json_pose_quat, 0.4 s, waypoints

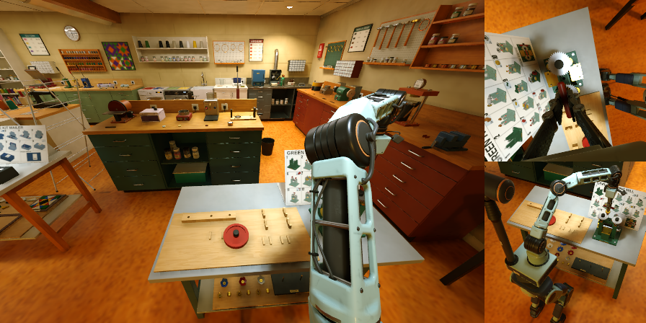R 552 -241 289, 0 1 -100, -99 -15 0, 13. Base. Camera 9 143 677, 84 8 -54, 9 -100 0
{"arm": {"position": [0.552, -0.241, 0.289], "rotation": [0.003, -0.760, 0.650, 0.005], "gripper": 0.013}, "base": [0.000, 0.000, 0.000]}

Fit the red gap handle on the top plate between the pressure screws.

{"arm": {"position": [0.554, -0.262, 0.257], "rotation": [0.003, -0.760, 0.650, 0.001], "gripper": 0.007}}
